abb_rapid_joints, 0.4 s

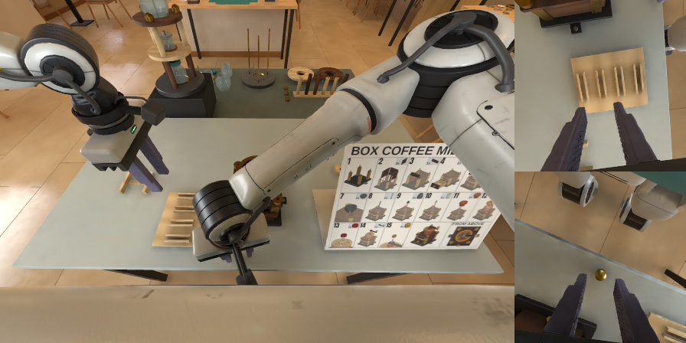R joints 98 -3 -112 117 -93 66 105, 238 45 60, 0 0 -100, -25 97 0, 38. L joints 123 53 -122 122 -76 77 150, 380 233 178, 0 0 -100, -100 2 0, 38. Torso joints 398. Base. Head 0 54. Camera 143 0 537, 58 0 -81, 0 -100 0
T_ROB_R: MoveAbsJ [98.0,-3.3,-111.8,117.0,-92.6,66.4,104.9], vmax, fine, tool0;
T_ROB_R: g_MoveTo 38.3;
T_ROB_L: MoveAbsJ [123.1,53.3,-122.1,121.7,-75.7,76.5,150.3], vmax, fine, tool0;
T_ROB_L: g_MoveTo 38.1;
Set_torso [398.1];
Set_base [0.0,0.0,0.0];
Set_head [-0.1,54.3];

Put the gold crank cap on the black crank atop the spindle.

T_ROB_R: MoveAbsJ [98.1,-3.0,-111.8,116.9,-92.6,66.4,104.5], vmax, fine, tool0;
T_ROB_L: MoveAbsJ [123.0,53.3,-122.0,121.5,-75.7,76.5,150.1], vmax, fine, tool0;
Set_base [0.1,0.0,0.0];
